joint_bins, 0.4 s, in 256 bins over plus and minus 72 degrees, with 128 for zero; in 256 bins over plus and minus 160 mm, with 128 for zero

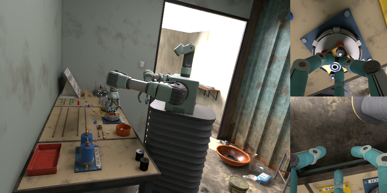R joints 80 69 -74 133 -130 119 123, 351 -313 127, 0 0 -100, 17 99 0, 50, tips 0 -33 147, 28 16 147, -28 16 147. L joints 94 3 -102 75 -112 96 -13, 529 -44 90, -1 1 -100, 58 -82 -1, 13, tips 0 9 145, 15 -8 146, -17 -8 146. Torso joints 389. Base. Camera -29 1157 550, 24 -94 -24, -95 -28 13

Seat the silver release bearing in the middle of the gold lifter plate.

128 128 128 128 128 128 128 90 128 128 128 128 128 128 128 128 128 128 128 128 128 128 128 128 1 128 129 128 137 128 132 119 127 132 128 128 128 128
